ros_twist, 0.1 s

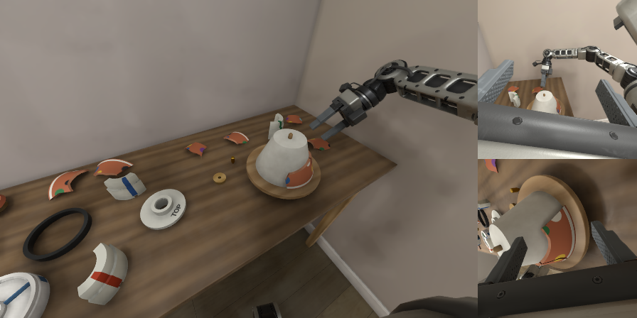R 507 -345 134, 4 66 -75, 17 -74 -65, 86. L 320 135 519, 18 -98 -7, -96 -16 -23, 110. Base. Head -10 44. Camera 121 -14 433, 71 -13 -69, -17 -98 0

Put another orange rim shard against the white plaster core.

right_twist: {linear: {x: 0.090, y: 0.024, z: 0.000}, angular: {x: -0.69, y: -0.24, z: 0.07}}
right_gripper: {position: 0.086}
left_twist: {linear: {x: 0.000, y: 0.000, z: 0.000}, angular: {x: 0.00, y: 0.00, z: 0.00}}
left_gripper: {position: 0.110}
cmd_vel: {linear: {x: 0.000, y: 0.000}, angular: {z: 0.00}}
head: {pan: 0.00, tilt: 0.00}
